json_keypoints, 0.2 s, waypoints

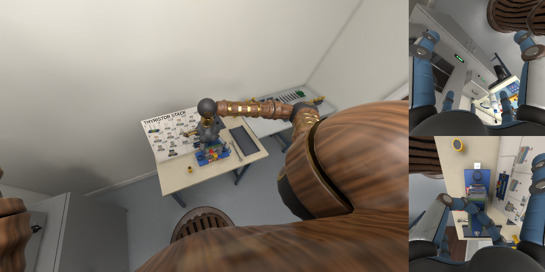R 484 -198 175, -1 -1 -100, 70 -72 0, 7, tips 0 -13 163, 135 0 166, 0 14 163, -136 0 166. L 128 527 514, 0 0 -100, 0 -100 0, 195, tips 0 110 179, 110 0 179, 0 -110 179, -110 0 179. Base. Head -22 55. Camera 103 -27 854, 53 -22 -82, -38 -93 0
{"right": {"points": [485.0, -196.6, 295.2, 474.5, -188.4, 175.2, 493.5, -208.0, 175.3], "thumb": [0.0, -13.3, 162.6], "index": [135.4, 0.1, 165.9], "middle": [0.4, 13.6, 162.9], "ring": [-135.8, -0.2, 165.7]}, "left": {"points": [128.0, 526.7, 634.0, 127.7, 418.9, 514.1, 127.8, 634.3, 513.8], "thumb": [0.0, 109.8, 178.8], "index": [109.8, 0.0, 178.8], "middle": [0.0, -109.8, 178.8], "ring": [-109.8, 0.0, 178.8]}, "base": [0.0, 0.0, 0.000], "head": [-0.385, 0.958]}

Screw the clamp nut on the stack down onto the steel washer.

{"right": {"points": [484.9, -195.9, 293.7, 480.3, -188.3, 173.6, 488.0, -206.8, 173.9], "thumb": [0.0, -10.2, 160.7], "index": [134.4, 0.1, 166.9], "middle": [-0.4, 8.4, 159.6], "ring": [-134.8, -0.2, 166.7]}, "left": {"points": [127.9, 526.3, 634.1, 127.8, 418.5, 514.2, 127.8, 633.9, 514.0]}, "base": [0.0, 0.1, 0.000], "head": [-0.383, 0.959]}
